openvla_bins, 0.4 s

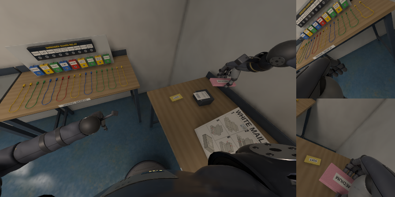R 386 -91 507, 1 62 79, -3 -79 62, 49, tips 15 13 125, 21 79 125, 4 77 126, -13 76 122, -27 75 109. L -272 151 606, 0 62 78, 52 67 -53, 71, tips 15 -4 125, 21 -90 126, 4 -90 125, -12 -90 122, -27 -92 108. Base. Head -12 52. Camera 1510, 0 -62 -78

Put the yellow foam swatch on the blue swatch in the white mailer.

128 128 128 128 128 128 127 128 128 128 128 128 128 128 128 128 128 128 128 128 128 128 128 128 128 128 128 128 189 128 128 128 128 128 128 128 128 128 128 128 128 128 128 128 207 128 128 128 128
